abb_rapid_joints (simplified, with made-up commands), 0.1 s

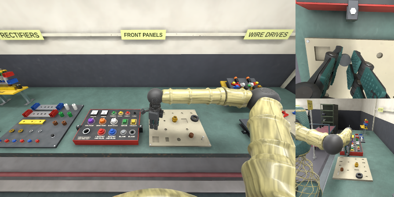R joints 88 51 86 125 -94 -87 11, 585 -159 882, 0 -1 -100, 89 -46 0, 21. Torso joints 610. Base. Head -12 38. Camera 123 -19 1473, 77 -16 -61, -21 -98 0
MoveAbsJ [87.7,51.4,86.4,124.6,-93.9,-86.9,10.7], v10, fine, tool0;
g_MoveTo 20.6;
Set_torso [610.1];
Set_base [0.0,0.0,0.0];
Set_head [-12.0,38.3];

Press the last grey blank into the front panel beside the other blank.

MoveAbsJ [85.3,46.3,87.5,123.6,-95.6,-87.2,14.8], v300, fine, tool0;
g_MoveTo 0.7;
Set_torso [631.3];
Set_base [0.0,-0.3,0.0];
Set_head [-11.9,38.3];
